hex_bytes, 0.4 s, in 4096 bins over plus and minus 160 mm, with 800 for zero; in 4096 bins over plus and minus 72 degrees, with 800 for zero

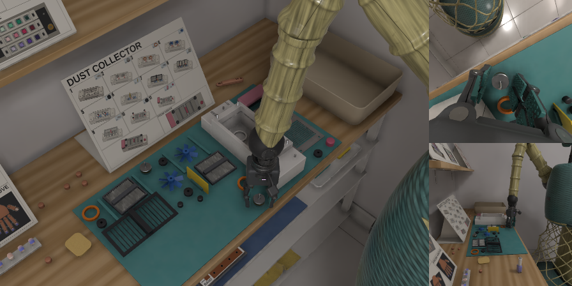R 118 1091 746, 0 100 0, -100 0 2, 48. Base. Camera 1124, 0 76 65, 100 0 0

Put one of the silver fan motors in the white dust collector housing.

8017FF808800800800ED3800800800
